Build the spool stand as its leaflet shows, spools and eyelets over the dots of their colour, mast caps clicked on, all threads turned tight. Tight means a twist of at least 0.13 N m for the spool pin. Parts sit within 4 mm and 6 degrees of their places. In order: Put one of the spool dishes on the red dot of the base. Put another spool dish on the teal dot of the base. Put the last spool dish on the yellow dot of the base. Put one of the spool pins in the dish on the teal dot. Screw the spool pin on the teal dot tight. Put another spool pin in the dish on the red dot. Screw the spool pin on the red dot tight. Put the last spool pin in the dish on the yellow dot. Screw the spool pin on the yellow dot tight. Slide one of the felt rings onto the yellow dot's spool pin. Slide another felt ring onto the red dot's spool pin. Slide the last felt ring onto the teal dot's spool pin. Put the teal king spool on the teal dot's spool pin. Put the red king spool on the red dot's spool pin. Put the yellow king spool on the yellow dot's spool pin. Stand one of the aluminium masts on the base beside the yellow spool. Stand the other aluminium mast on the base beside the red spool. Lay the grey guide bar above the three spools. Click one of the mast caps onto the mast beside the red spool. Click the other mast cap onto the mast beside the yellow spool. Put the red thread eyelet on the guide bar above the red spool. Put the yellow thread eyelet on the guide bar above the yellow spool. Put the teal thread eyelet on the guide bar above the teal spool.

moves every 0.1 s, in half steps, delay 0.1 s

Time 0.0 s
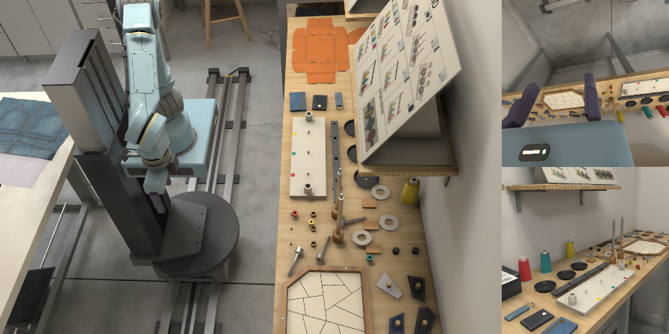C549 R423726438500600500509500600072e416648515

hold
B500495500
B500483500
B500467500
B500455500
B500449499
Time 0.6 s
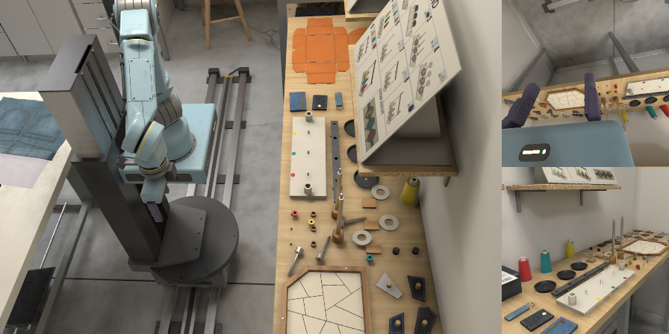C549 R422726429500600500509500600072e415648509

B500450499
B500458500
B500471500
B500488500
hold
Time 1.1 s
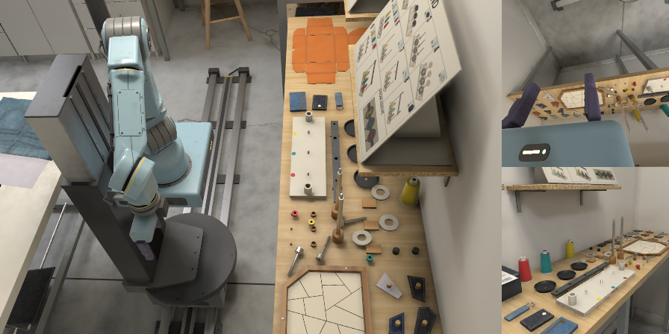C549 R420726406500600501509499600072e413648484

hold
hold
hold
hold
hold
R500508500e500508500
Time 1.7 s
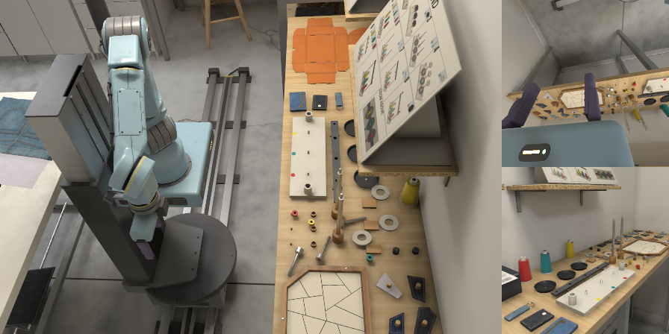C549 R420726407500600500509500600072e413648484

R500522500e500522500
R500536500e500536500
R500548500e501542498
R500552500e502542497
R500548500e501542498
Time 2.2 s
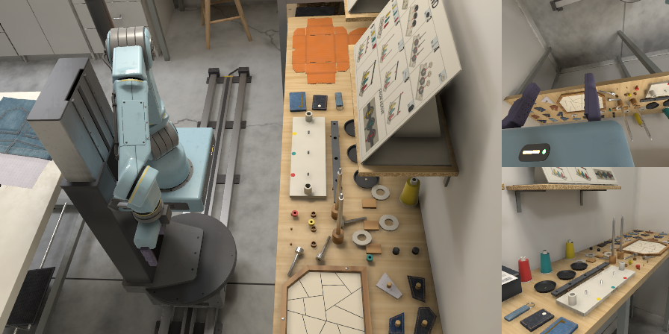C549 R420735407500600500509500600072e414655484

R500540500e500540500
R500536500e499540502
R500538500e500540500
R500540500e500540500
R500536500e499540502
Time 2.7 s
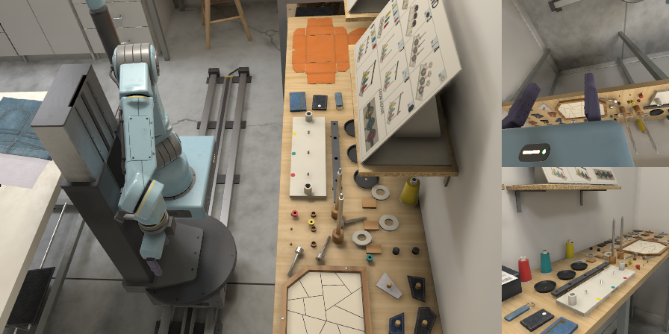C549 R420747407500600500509500600072e414666484

R500522500e497536505
R500508500
hold
hold
hold
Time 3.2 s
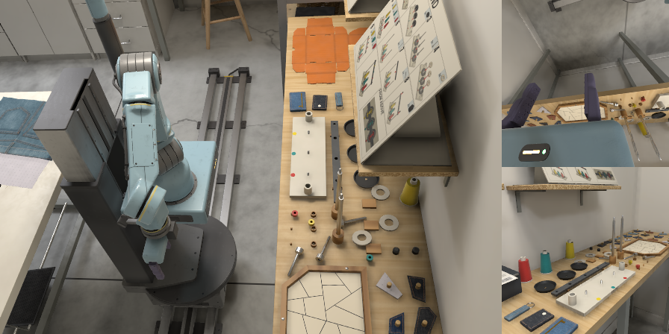C549 R420751407500600500509500600072e413673484

hold
R513504509498498499460
R531508518497496501460
R554514534494494501460
R574522545493492500460
R584522554491490499465
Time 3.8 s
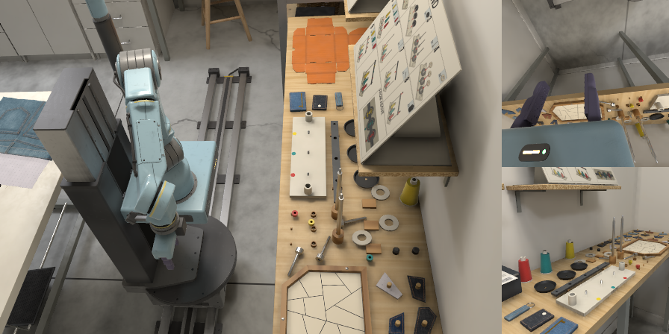C549 R426753411500600498506502600050e413672488

R589522555492490502500
R589520555492490502500
R590522556491490499500
R589520555491490499500
R590520556491490499500
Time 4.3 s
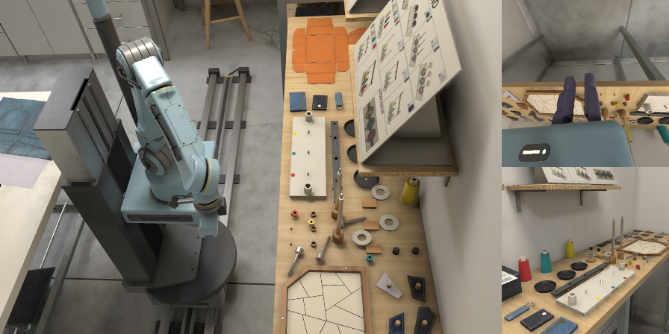C549 R450758426500599490497510599015e413671494

R589518555491490499500
R589516557491490499500
R590516556492490497500
R592516557492488497500
R590516556491490499500
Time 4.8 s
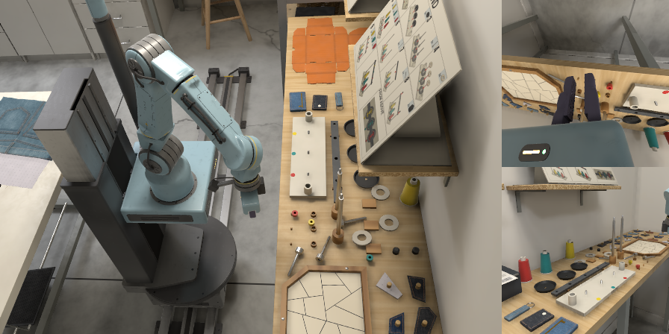C549 R475763441502598481487519597015e420672497

R590514556491490499500
R590516556492490497500
R590516556491490496500
R590516556491490496500
R590518556492488497500
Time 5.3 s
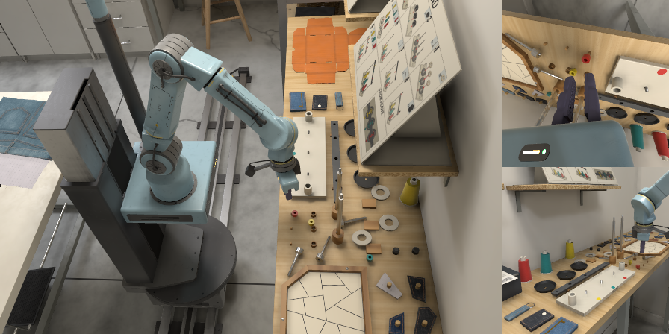C549 R500768456506596473478527594015e434675500

R589518555492488497500
R590520556492490497500
R590520556491490496500
R590522556491490496500
R590522556491490496500
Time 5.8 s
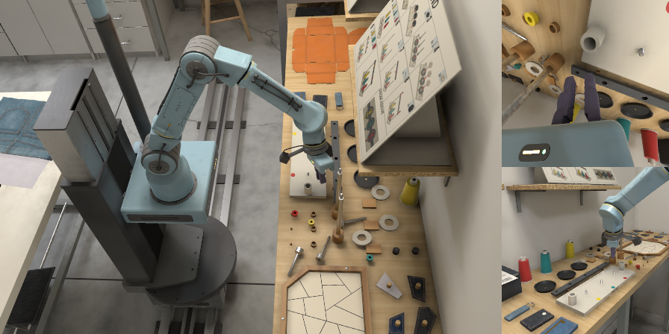C549 R525773471511594467470535589015e451683506

R589524555492490497500
R587524554493490496500
R580522549493490496500
R559518537495494497500
R538512523497496498500
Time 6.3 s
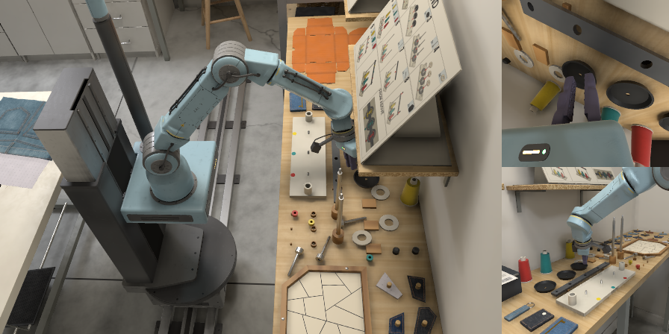C549 R549779486517590461463543582015e467695514

R518504509
R505502503
hold
hold
R501510496
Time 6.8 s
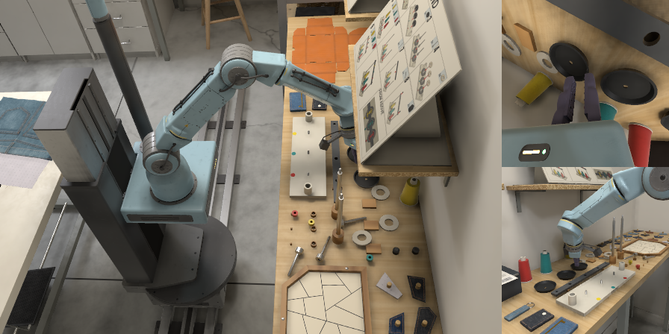C549 R554781489519590460462544581015e471699516

R500520493498500499500
R499526494
R499524497
R503520495
R504514493
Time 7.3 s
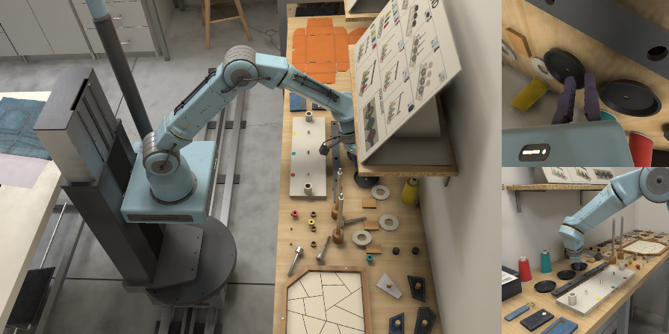C549 R554786488519589459462545581015e472700517

hold
hold
R500500500500500500486
hold
hold
hold
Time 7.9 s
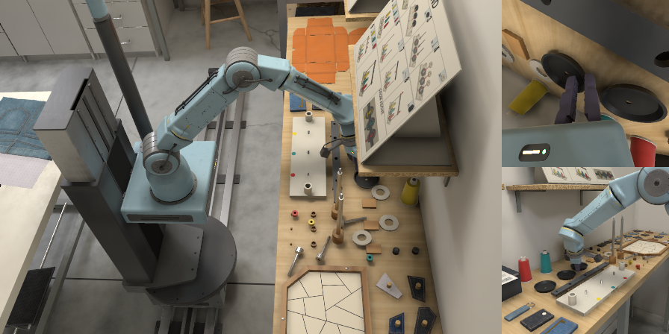C549 R554787487519589459462545581007e474701516

hold
hold
R500498500
R500488500
R500478500
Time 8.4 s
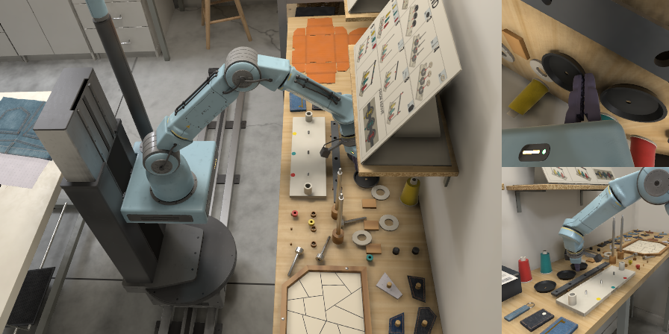C549 R554787487519589459462545581002e473701516

R500484500
R500496500
hold
hold
R492488502
R479476503500504500500
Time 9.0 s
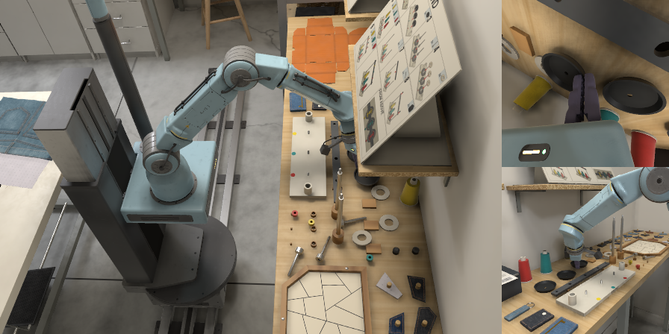C549 R554784487519589459462545581002e472700516

R449472504500510500500
R422474508500518500500
R406474511500530500500
R402476514502538501500
R401484515502546501500
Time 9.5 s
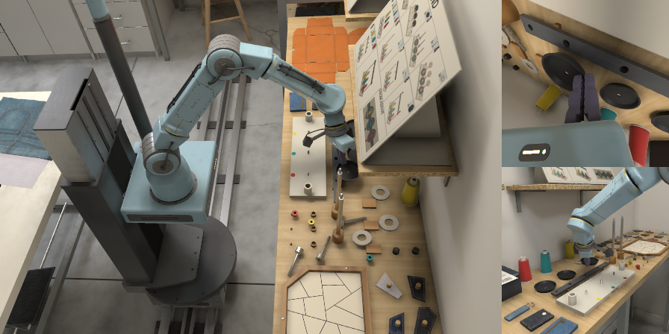C549 R539777489514589457474545585002e461690519

R403492515500548500500
R422504513500538500500
R444512508502526501500
R471516504502514501500
R491514503
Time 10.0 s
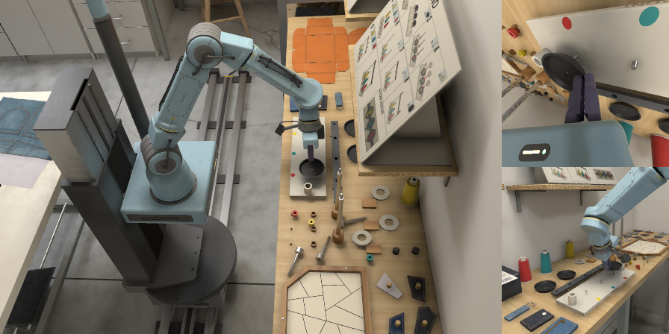C549 R516776493499590456506544590002e450684522

R499508502
hold
hold
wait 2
R501506503498500503500
R499514504
